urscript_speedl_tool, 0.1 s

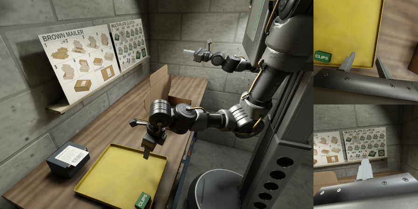R 178 255 1067, -88 -11 46, 48 -13 87, 0. L -40 503 471, -21 97 16, 41 -6 91, 61. Base. Camera 604, -1 52 85, 100 3 0

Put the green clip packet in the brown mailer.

speedl(in_tool([0.000, 0.000, 0.000, 0.00, 0.00, 0.00]), a=5) # right
rq_move(255) # right
speedl(in_tool([-0.109, -0.240, 0.007, 0.02, 0.02, 0.12]), a=5) # left
rq_move(113) # left
set_base([0.000, 0.000, 0.00])
